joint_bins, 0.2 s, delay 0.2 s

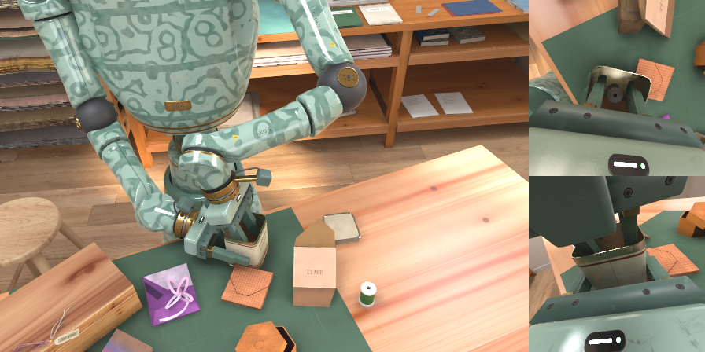R joints 15 -6 -32 64 -97 42 -112, 432 141 39, 35 92 -17, 93 -36 -1, 76. L joints 57 23 -83 94 85 -124 3, 431 141 56, 12 31 -94, 94 -35 1, 36. Torso joints 378. Camera 1002 176 727, -75 0 -67, 6 100 -6

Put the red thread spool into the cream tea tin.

128 128 128 128 128 128 128 152 147 128 122 140 159 109 152 84 128
